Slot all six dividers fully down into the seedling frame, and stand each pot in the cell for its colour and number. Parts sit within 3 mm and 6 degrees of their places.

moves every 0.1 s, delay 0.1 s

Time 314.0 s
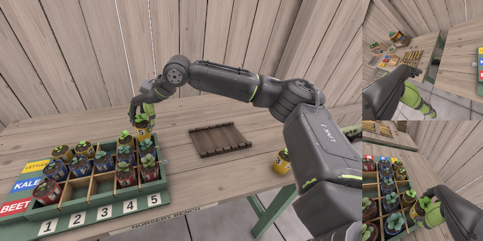C538 R468585353490598483414500551045t516518625i521578626m504579626r490540566l478539560e567548332 L360560255500600500586500450096t515512623i521394624m504394625r487393622l472396602e374552178 E475538

R503524499
R502520500
R501514500
R501509499
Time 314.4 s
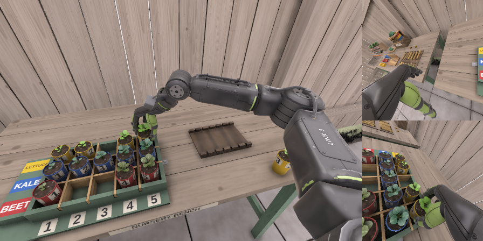C538 R469594353490598483414500550045t516518625i521578626m504579626r490540566l478539560e569552332 L360560255500600500586500450096t515512623i521394624m504394625r487393622l472396602e374552178 E475538

R501506499
R501502500
hold
hold
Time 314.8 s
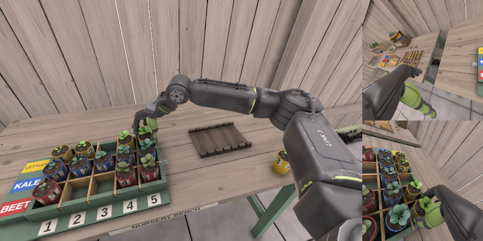C538 R469596353490598483414500551045t516518625i521578626m504579626r490540566l478539560e569554332 L360560255500600500586500450096t515512623i521394624m504394625r487393622l472396602e374552178 E475538

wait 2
R502499499
R503499499
R503499500
hold
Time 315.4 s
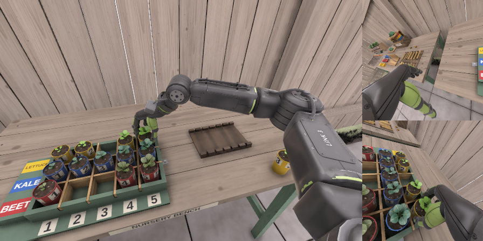C538 R469596353490598483414500551045t516518625i521578626m504579626r490540566l478539560e569554332 L360560255500600500586500450096t515512623i521394624m504394625r487393622l472396602e374552178 E475538

hold
R501498500
R501496499
R500496499
R499498499
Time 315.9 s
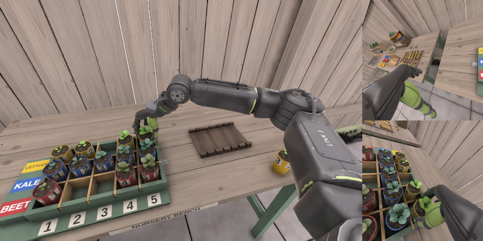C538 R470596353490598483414500551045t516518625i521578626m504579626r490540566l478539560e569554332 L360560255500600500586500450096t515512623i521394624m504394625r487393622l472396602e374552178 E475538

hold
R501501500
hold
R502501500
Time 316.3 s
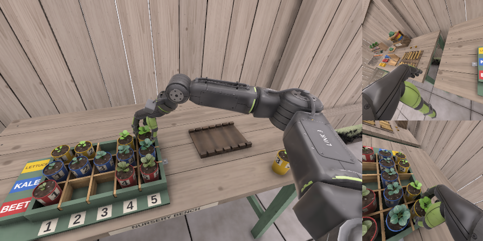C538 R469596353490598483414500550045t516518625i521578626m504579626r490540566l478539560e569554332 L360560255500600500586500450096t515512623i521394624m504394625r487393622l472396602e374552178 E475538

hold
R501499499
hold
hold
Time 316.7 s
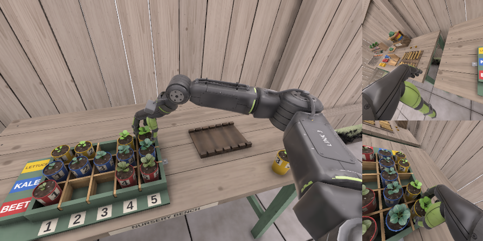C538 R469596353490598483414500551045t516518625i521578626m504579626r490540566l478539560e569554332 L360560255500600500586500450096t515512623i521394624m504394625r487393622l472396602e374552178 E475538

Rt500501500i500498500
Ri500499500m500499500
Rt500499500i500501500m500501500
Rt500497500i500504500m500504500
Rt500495500i500506500m500506500
Rt500491500i501507500m501507500
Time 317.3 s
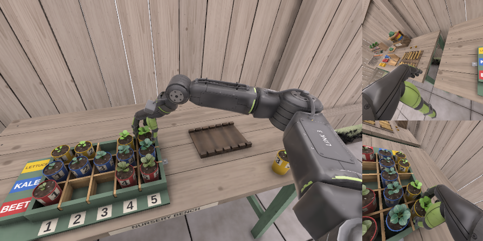C538 R469596353490598483414500551050t516516625i521581626m504581626r490540566l478539560e569554332 L360560255500600500586500450096t515512623i521394624m504394625r487393622l472396602e374552178 E475538

Ri502503500m502502500
Rt499496499i502500500
hold
hold
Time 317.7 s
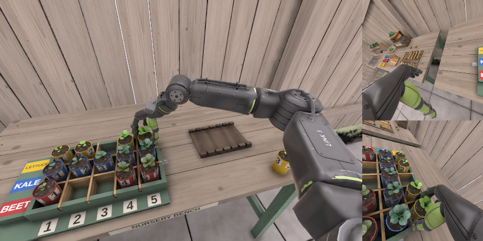C538 R469596353490598483414500550061t516509625i523585626m505585626r490540566l478539560e569554332 L360560255500600500586500450096t515512623i521394624m504394625r487393622l472396602e374552178 E475538

Rt500501500
Rm501500500
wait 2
R501494500e500493500 Le499500500
R501486500
R501476499
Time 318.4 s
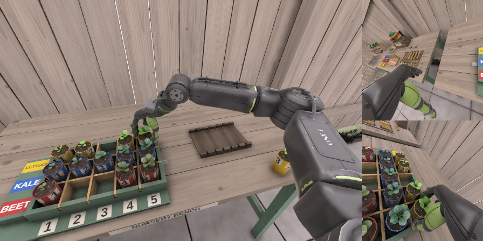C538 R469595353490598483414500551060t515509625i523585626m507584626r490540566l478539560e569553332 L360560255500600500586500450096t515512623i521394624m504394625r487393622l472396602e374552178 E475538

R502470499
R502468499
R501470500
R501476500
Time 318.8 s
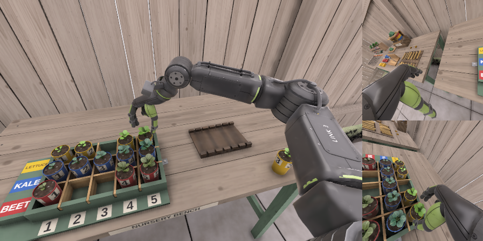C538 R469583353490598483414500551060t515509625i523585626m507584626r490540566l478539560e568548332 L360560255500600500586500450096t515512623i521394624m504394625r487393622l472396602e374552178 E475538

R501484499
R501492499
hold
hold
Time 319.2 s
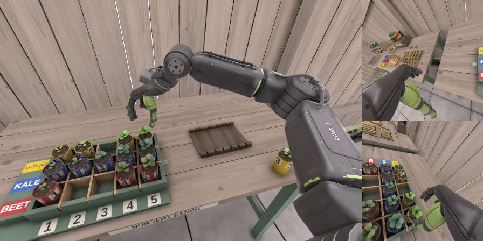C538 R469577353490598483414500551060t515509625i523585626m507584626r490540566l478539560e567545332 L360560255500600500586500450096t515512623i521394624m504394625r487393622l472396602e374552178 E475538

B500501499
B499508494
B497521483
B495535471
B494545463
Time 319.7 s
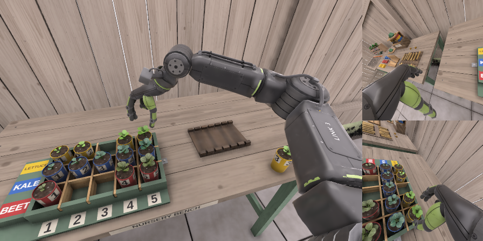C538 R468577352490598483414500551060t515509625i523585626m507584626r490540566l478539560e565545331 L359559255500600500586500450096t515512623i521394624m504394625r487393622l472396602e373552177 E475538

B493549461
B493547462
B495539468
B497527477
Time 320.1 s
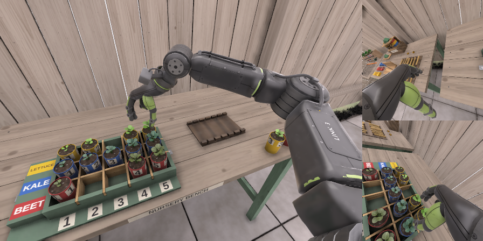C538 R469577353490598484414500551060t515509625i523585626m507584626r490540566l478539560e568545333 L360561255500600500587500450096t515512623i521394624m504394625r487393622l472396602e375552179 E475538

B498513489
hold
hold
hold
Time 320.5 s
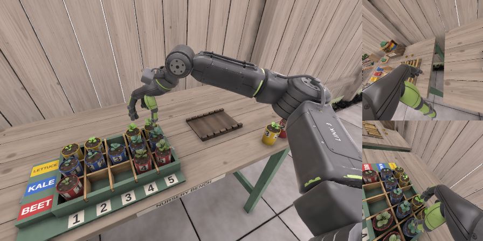C538 R470577353490598483414500551060t515509625i523585626m507584626r490540566l478539560e569545332 L361560256500600500586500450096t515512623i521394624m504394625r487393622l472396602e375551179 E475538

L498500498500500500500
hold
hold
hold
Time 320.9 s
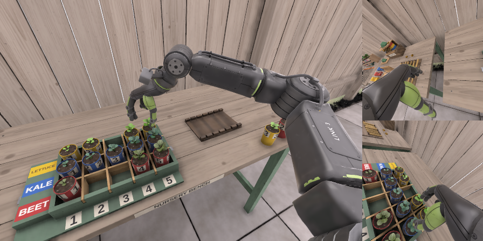C538 R469577352490598483414500551060t515509625i523585626m507584626r490540566l478539560e567545332 L360560255500600500586500450096t515512623i521394624m504394625r487393622l472396602e374552178 E475538

hold
R510499501500501500500t500496500i500503500m500504500
R519500502500502500500
R531500505501506500500
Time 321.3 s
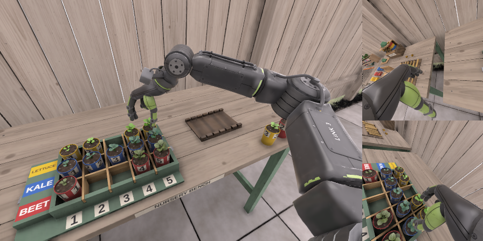C538 R470577353490598483414500551061t515509625i523585626m507585626r490540566l478539560e568545331 L360560255500600500586500450096t515512623i521394624m504394625r487393622l472396602e374552178 E475538

R541500506501510499500
R549499507501513499500
R552500508502515499500
R552501508502516499500
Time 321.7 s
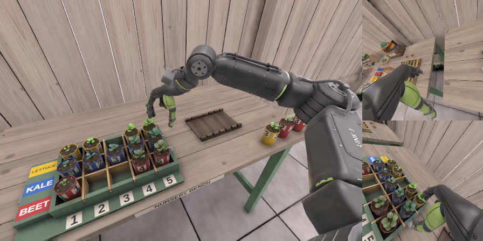C538 R486577355489598486422500562067t515506625i523587626m507588626r490540566l478539560e582546326 L360560255500600500586500450096t515512623i521394624m504394625r487393622l472396602e374552178 E475538

R552501508501516498500e535499476
R552500508501516498500
R551500508501516498500
R551501509501516498500
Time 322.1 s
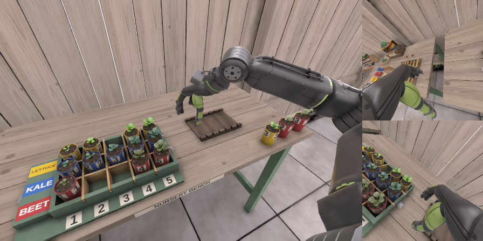C538 R509578359488599492439499579067t515506625i523587626m507588626r490540566l478539560e598547316 L360560255500600500586500450096t515512623i521394624m504394625r487393622l472396602e374552178 E475538

R551501509501516498500
R552500509501516497500
R551500508500516497500
R551501508500516498500
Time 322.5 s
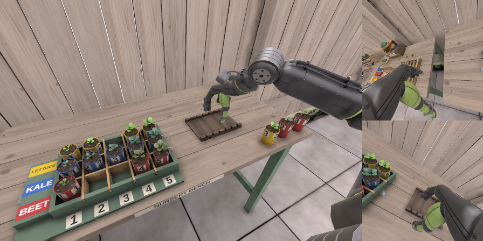C538 R528578362489599496458499591067t515506625i523587626m507588626r490540566l478539560e609550304 L360560255500600500586500450096t515512623i521394624m504394625r487393622l472396602e374552178 E475538

R551501509501516498500
R551501509500516497500
R550500509500516497500
R550500509500516497500
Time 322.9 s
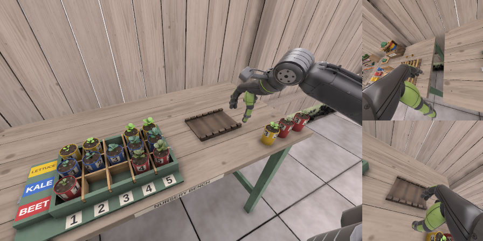C538 R553579366492600499484500599067t515506625i523587626m507588626r490540566l478539560e616552294 L360560255500600500586500450096t515512623i521394624m504394625r487393622l472396602e374552178 E475538

R551501509500516498500
R551501510500516498500
R550501510500517497500
R550500509500517497500
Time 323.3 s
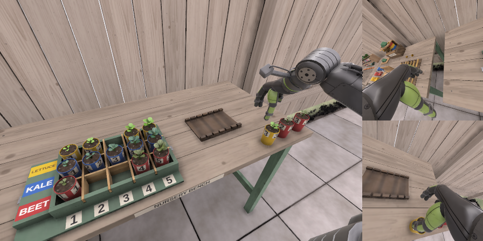C538 R576579370495600500508500600067t515506625i523587626m507588626r490540566l478539560e619553287 L360560255500600500586500450096t515512623i521394624m504394625r487393622l472396602e374552178 E475538

R549501509499515497500e503503494 L499500500
R545503509499512498500e503503496
R538505508500509499500e502502496
R526507505500505499500e503501496
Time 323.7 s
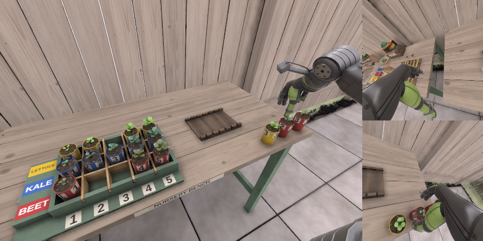C538 R597580374499600500530501595067t515506625i523587626m507588626r490540566l478539560e620553284 L359559255500600500586500450096t515512623i521394624m504394625r487393622l472396602e374552179 E475538

R514509503500502499500e502501496
R505506501e502501497
Re501500499
hold
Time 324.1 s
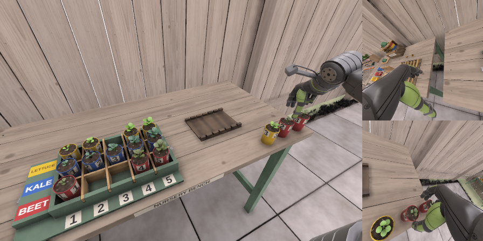C538 R605583375500600500535500594067t515506625i523587626m507588626r490540566l478539560e621553282 L359559255500600500586500450096t515512623i521394624m504394625r487393622l472396602e374552179 E475538

hold
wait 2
R499500501
R497500501
hold
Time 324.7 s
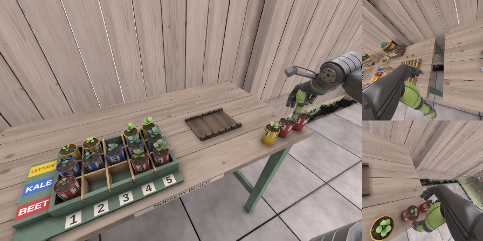C538 R605583375500600500534500594067t515506625i523587626m507588626r490540566l478539560e621553283 L359559255500600500586500450096t515512623i521394624m504394625r487393622l472396602e374552179 E475538

hold
hold
R499508498
R499519496
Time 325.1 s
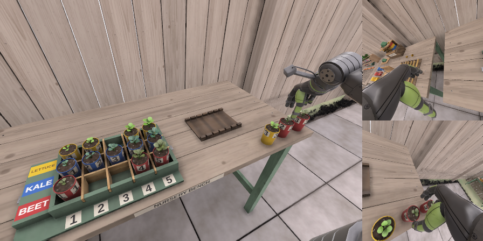C538 R604583375500600500534500594067t515506625i523587626m507588626r490540566l478539560e621553283 L359559255500600500586500450096t515512623i521394624m504394625r487393622l472396602e374552179 E475538

R499527497
R499529499
R499524500
R499515500
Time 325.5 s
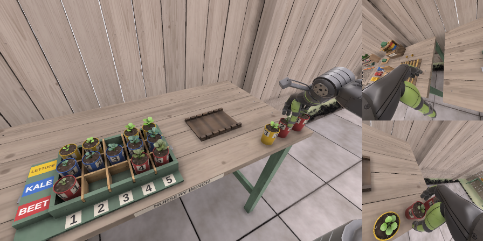C538 R604592374500600500534500594067t515506625i523587626m507588626r490540566l478539560e622553280 L359559255500600500586500450096t515512623i521394624m504394625r487393622l472396602e374552179 E475538

R499507500
hold
hold
hold
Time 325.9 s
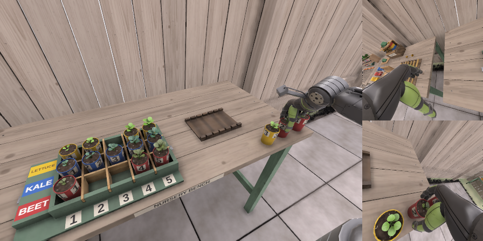C538 R604598374500600500534500594067t515506625i523587626m507588626r490540566l478539560e622553279 L359559255500600500586500450096t515512623i521394624m504394625r487393622l472396602e374552179 E475538

Rt501510500i498495500m498495500
Rm498496500
Rt501510500i499495500m498496500
Rt501507500i500495500m499496500
Ri500495500m499496500
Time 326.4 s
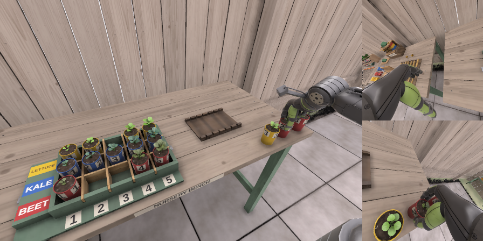C538 R604598374500600500534500594051t516516625i522582626m504584626r490540566l478539560e622553279 L359559255500600500586500450096t515512623i521394624m504394625r487393622l472396602e374552179 E475538

Ri500495500m500496500
Ri499495500m500496500
Rm500496500
Rm500496500
Rm500496499
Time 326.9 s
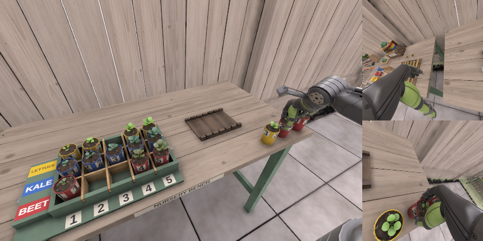C538 R604598374500600500534500594045t517518625i521578626m504579626r490540566l478539560e622553279 L359559255500600500586500450096t515512623i521394624m504394625r487393622l472396602e374552179 E475538

Rm500496499
Rt500503499
R500498500m500498500
R500491500
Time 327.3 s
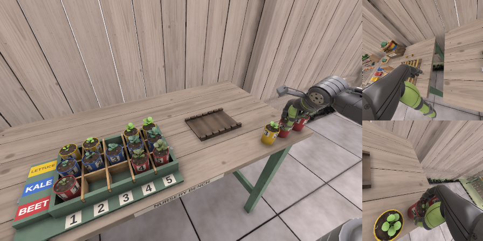C538 R604598374500600500534500594045t517517625i521576626m504576626r490540566l478539560e622553279 L359559255500600500586500450096t515512623i521394624m504394625r487393622l472396602e374552179 E475538

R500480501
R499466501e498503505 Le500499500
R498454500500499500500
R497448499500495499500
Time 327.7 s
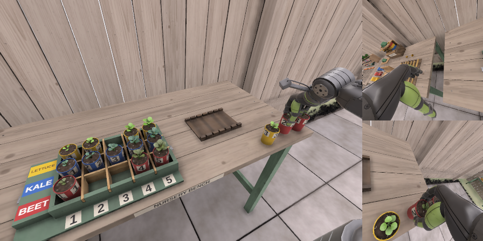C538 R604590374500600500534500594045t517517624i521576626m504577626r490540566l478539560e622554280 L359559255500600500586500450096t515512623i521394624m504394625r487393622l472396602e374552178 E475538

R492449496500491499500
R478458492500489500500
R464471487500488500500
R454484484500487500500
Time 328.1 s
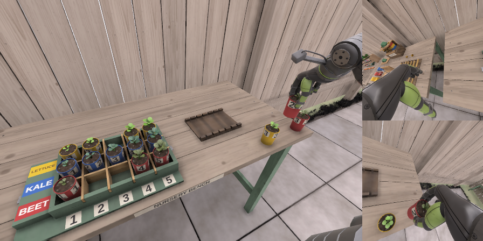C538 R602572373500600500526500597045t517517624i521576626m504577626r490540566l478539560e620553285 L359560255500600500586500450096t515512623i521394624m504394625r487393622l472396602e374552178 E475538

R450494482500487500500
R449499481500487500500
R449500481500488500500
R449500482499488500500
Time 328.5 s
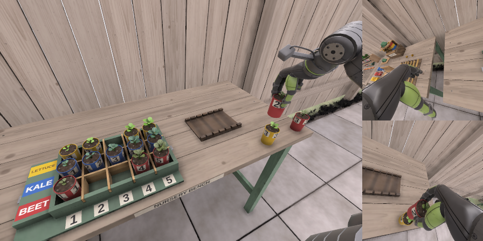C538 R579566365500600501504499600045t517517624i521576626m504577626r490540566l478539560e619552287 L360560255500600500586500450096t515512623i521394624m504394625r487393622l472396602e374552178 E475538

R449500482499487500500
R449499482500487500500
R449499482500487500500
R450500482499488500500e487493520
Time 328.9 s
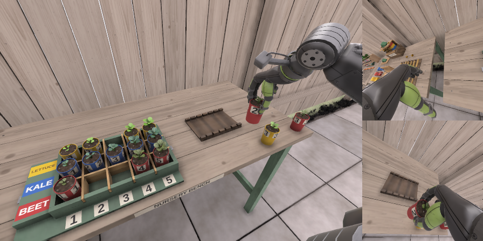C538 R557566357501600501486499599045t517517624i521576626m504577626r490540566l478539560e616551293 L360560255500600500586500450096t515512623i521394624m504394625r487393622l472396602e374552178 E475538

R450500482499488501500e485490522
R450498482500487501500e481488524
R450499481500487500500
R450499482500487500500
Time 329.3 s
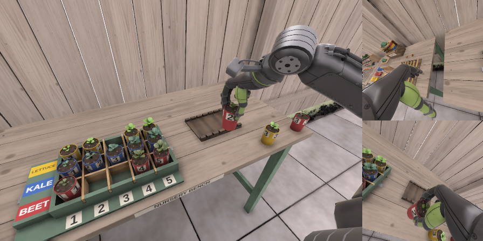C538 R538567350500600500470500595045t517517624i521576626m504577626r490540566l478539560e610547303 L360560255500600500586500450096t515512623i521394624m504394625r487393622l472396602e374552178 E475538

R450500482500487500500
R450500482500488501500
R450499481500488501500
R450499481500487500500e462488525
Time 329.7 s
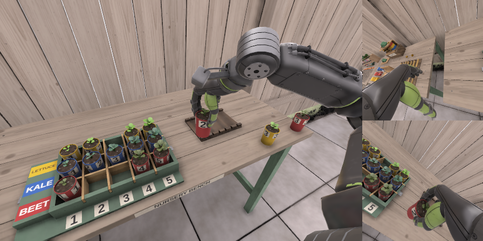C538 R516567342501600500452500588045t517517624i521576626m504577626r490540566l478539560e597543316 L360560255500600500586500450096t515512623i521394624m504394625r487393622l472396602e374552178 E475538

R450499482500487500500e460488523
R450499482500488500500e458489521
R451499482499488500500e456490518
R451499482500487501500
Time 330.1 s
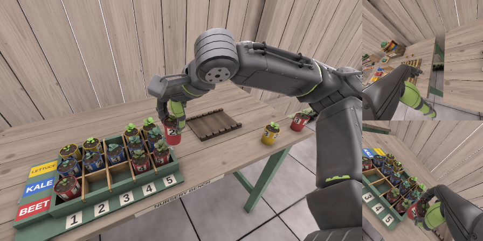C538 R490566333501600500434500575045t517517624i521576626m504577626r490540566l478539560e580538326 L360560255500600500586500450096t515512623i521394624m504394625r487393622l472396602e374552178 E475538

R451499481500487501500
R451499481500488501500
R451499481500488501500
R452499482500487500500
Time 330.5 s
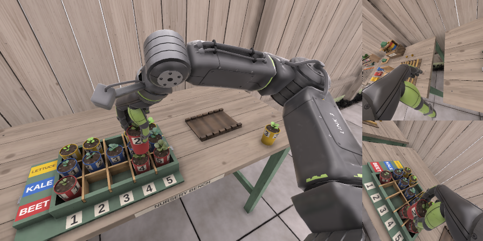C538 R468566326500600500421500562045t517517624i521576626m504577626r490540566l478539560e559535332 L360560255500600500586500450096t515512623i521394624m504394625r487393622l472396602e374552178 E475538

R452500482500487500500e454496500
R454507482500488501500e457500498
R458516484500488501500e462508498
R472528490500490501500
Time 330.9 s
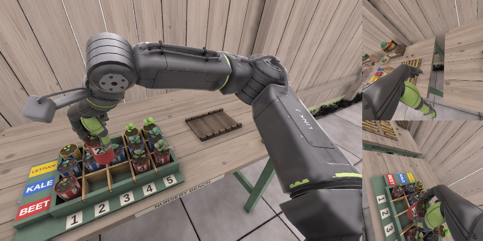C538 R449567319501600500412501547045t517517624i521576626m504577626r490540566l478539560e539534332 L360560255500600500586500450096t515512623i521394624m504394625r487393622l472396602e374552178 E475538

R487535495500493501500
R497531498500496501500
R501521499
R502510500
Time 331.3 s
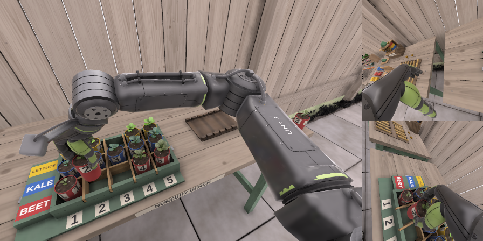C538 R439581315501600500406501535045t517517624i521576626m504577626r490540566l478539560e533542333 L360560255500600500586500450096t515512623i521394624m504394625r487393622l472396602e375552178 E475538

R501502500
hold
hold
hold
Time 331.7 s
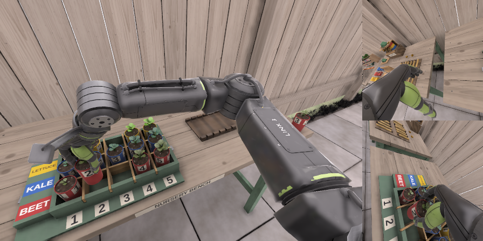C538 R438584315500600500406500535045t517517624i521576626m504577626r490540566l478539560e533544333 L360560255500600500586500450096t515512623i521394624m504394625r487393622l472396602e375552178 E475538

hold
R503498499
R504498499
hold
hold
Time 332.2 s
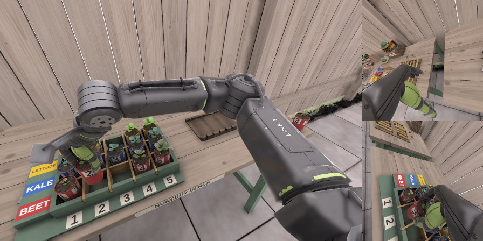C538 R439584315500600500406500535045t517517624i521576626m504577626r490540566l478539560e533544333 L360560255500600500586500450096t515512623i521394624m504394625r487393622l472396602e375552178 E475538

hold
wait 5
R501505498
R501513497
R502520498
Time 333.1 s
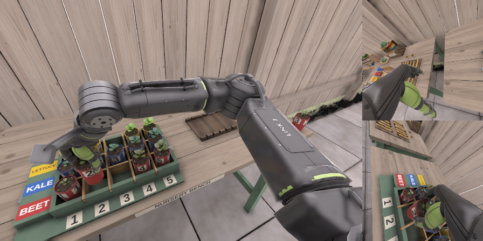C538 R439585315500600500406500535045t517517624i521576626m504577626r490540566l478539560e533544333 L360560255500600500586500450096t515512623i521394624m504394625r487393622l472396602e375552178 E475538

R502522500
R501518500e501508501
R501512500
R501507500
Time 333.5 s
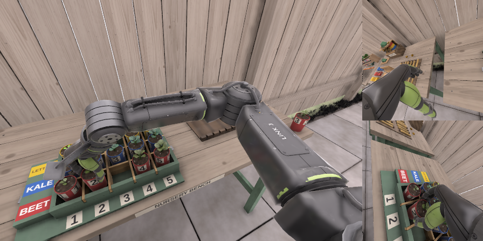C538 R439593314500600500406501535045t517517624i521576626m504577626r490540566l478539560e534549334 L360560255500600500586500450096t515512623i521394624m504394625r487393622l472396602e375552178 E475538

R502506499
hold
R501500500
hold
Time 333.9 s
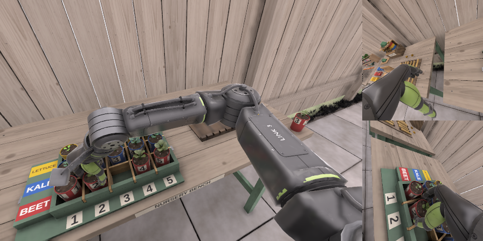C538 R439597314500600500406500535045t517517624i521576626m504576626r490540566l478539560e534551334 L360560255500600500586500450096t515512623i521394624m504394625r487393622l472396602e374552178 E475538

hold
Rt500503500i500499500
Rt500501500m500499500
Rt500499500i500501500m500501500
Rt500497500i500504500m500504500
Rt500495500i500506500m500506500
Rt499493500i501507500m501507500
Rt499495500i502505500m502505500
